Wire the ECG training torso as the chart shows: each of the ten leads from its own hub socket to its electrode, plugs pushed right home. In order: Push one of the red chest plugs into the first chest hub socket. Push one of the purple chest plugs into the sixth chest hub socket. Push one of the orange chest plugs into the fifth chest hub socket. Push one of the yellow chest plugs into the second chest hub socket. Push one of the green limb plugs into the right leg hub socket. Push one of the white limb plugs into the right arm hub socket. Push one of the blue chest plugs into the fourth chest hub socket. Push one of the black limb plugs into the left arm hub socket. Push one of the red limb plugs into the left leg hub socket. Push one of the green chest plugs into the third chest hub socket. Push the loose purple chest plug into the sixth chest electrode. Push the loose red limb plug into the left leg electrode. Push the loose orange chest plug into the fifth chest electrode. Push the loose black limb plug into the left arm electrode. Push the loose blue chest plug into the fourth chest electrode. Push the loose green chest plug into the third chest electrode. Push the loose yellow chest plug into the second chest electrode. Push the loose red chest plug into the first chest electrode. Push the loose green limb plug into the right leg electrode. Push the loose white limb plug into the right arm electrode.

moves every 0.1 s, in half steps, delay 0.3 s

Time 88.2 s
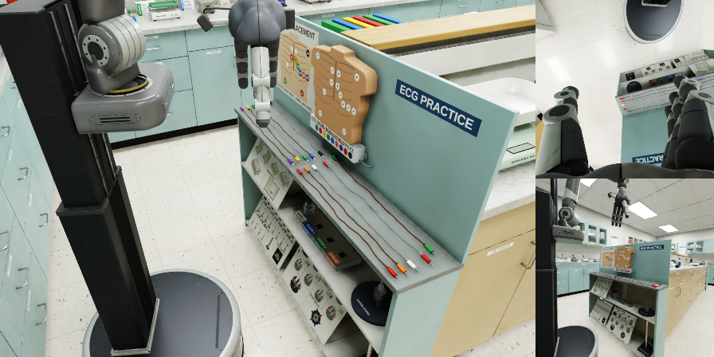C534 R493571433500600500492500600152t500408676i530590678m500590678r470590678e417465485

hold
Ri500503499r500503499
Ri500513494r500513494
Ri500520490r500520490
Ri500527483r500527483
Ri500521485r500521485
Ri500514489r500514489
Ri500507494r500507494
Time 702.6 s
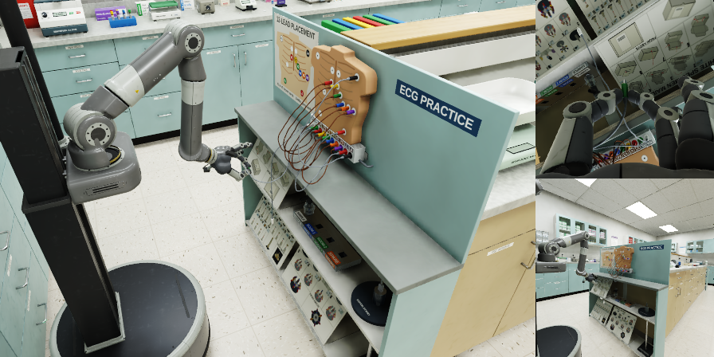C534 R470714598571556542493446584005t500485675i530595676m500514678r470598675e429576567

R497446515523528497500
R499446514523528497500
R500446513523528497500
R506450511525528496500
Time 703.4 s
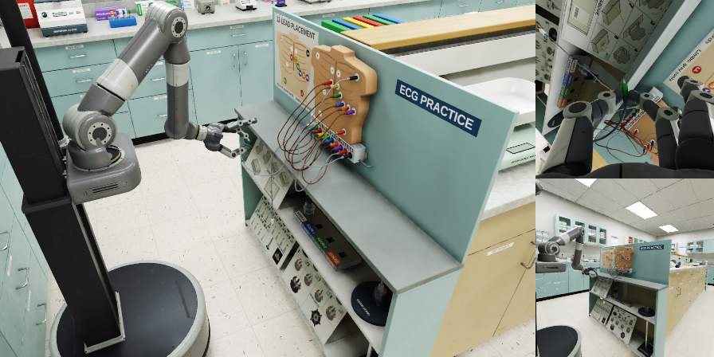C534 R470690603588541526522419554005t500485675i530595676m500514678r470598675e418565567

R534464496527522486500
R534466496527522486500
R536466495527520486500
R536466495527520486500
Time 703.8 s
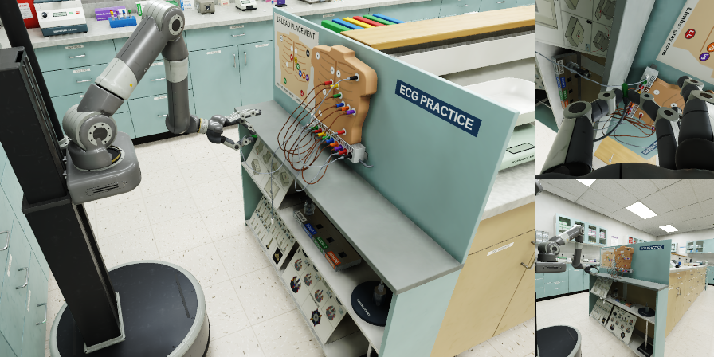C534 R477681603594529517523408531005t500485675i530595676m500514678r470598675e417565567

R536464495527522486500
R538464496527522486500
R545464495527520488500
R558466494525518487500
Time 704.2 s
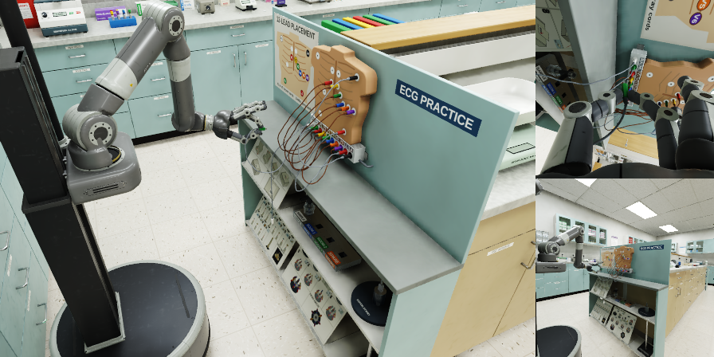C534 R485673602598517506517402508005t500485675i530595676m500514678r470598675e416566569

R573468493521516489500e523512492
R582476493516512492500e532512483
R584482492511506494500
R584488492504504495500
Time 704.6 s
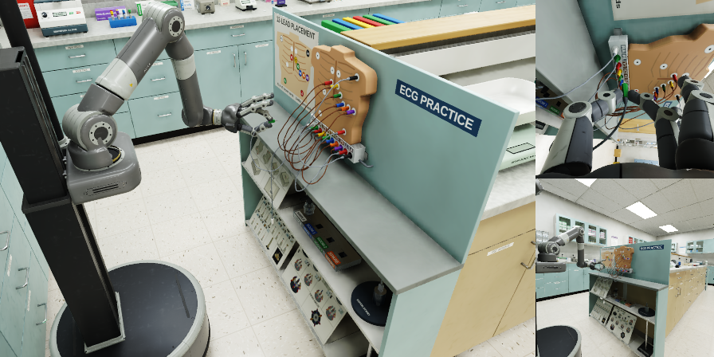C534 R496665600600508494507401486005t500485675i530595676m500514678r470598675e418568569

R580490494504502498500
R577494496
R569496498
R554498503500498500500
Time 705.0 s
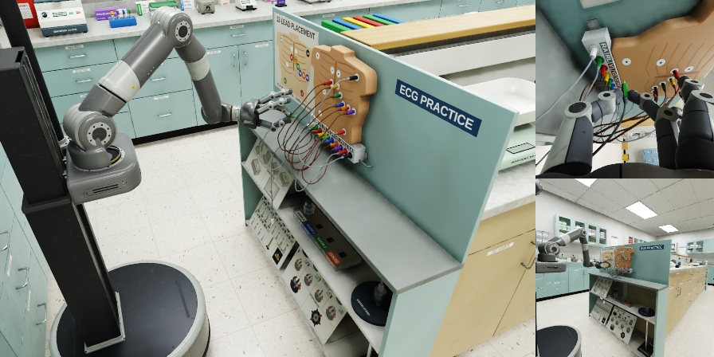C534 R515661599599504488502402479005t500485675i530595676m500514678r470598675e425571566

R539500509e520514492
R520500508
hold
hold
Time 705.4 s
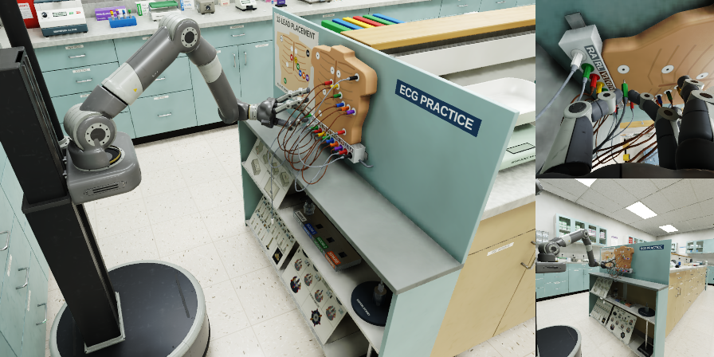C534 R529660599599504488501403478005t500485675i530595676m500514678r470598675e430575564

hold
hold
hold
Rt500526487i500508496r500509495
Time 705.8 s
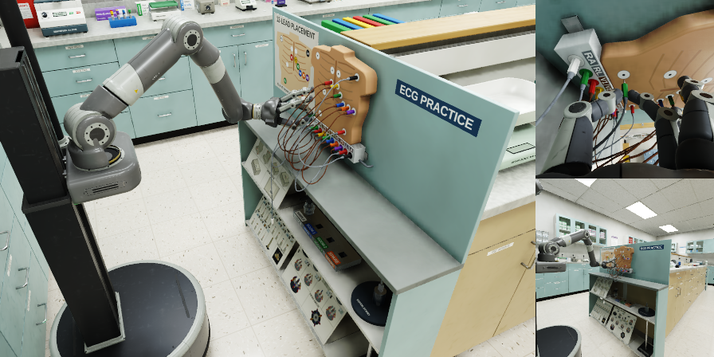C534 R530660599599504488502403478005t500485675i530595676m500514678r470598675e430575563

Ri500517491r500516490
Ri500517490r500516490
Ri500516489r500516489
Ri500513490r500514489
Ri500513489r500510491
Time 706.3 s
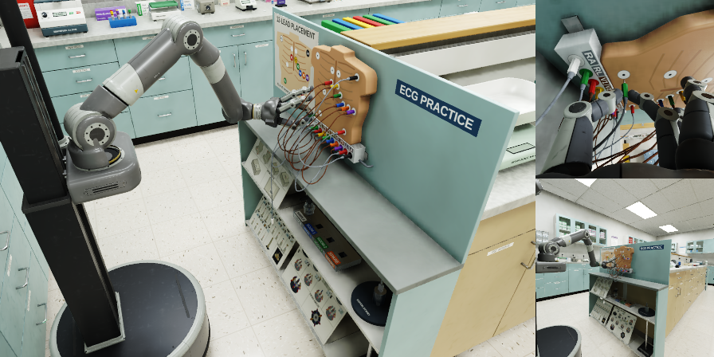C534 R530660599599504488502403478005t500485675i530607671m500514678r470609669e430575563

hold
Rr500503497
hold
hold
